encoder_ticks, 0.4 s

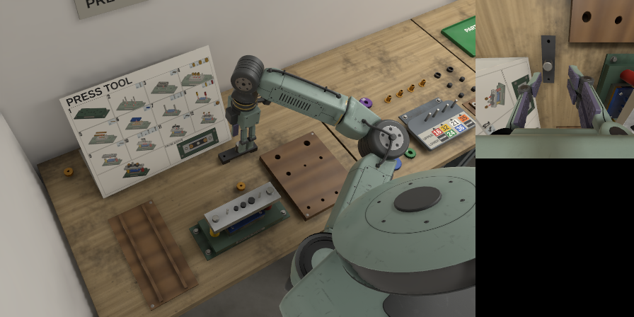R joints 75 106 -75 104 110 -100 -47, 658 -157 961, -1 1 -100, -99 17 1, 48. Torso joints 604. Base. Camera 135 382 1931, 40 -41 -82, -65 -76 6
2903,3256,1196,3234,3304,909,1512,48,604,0,0,2048

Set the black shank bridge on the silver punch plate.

2892,3239,1167,3216,3269,927,1496,48,604,0,0,2048
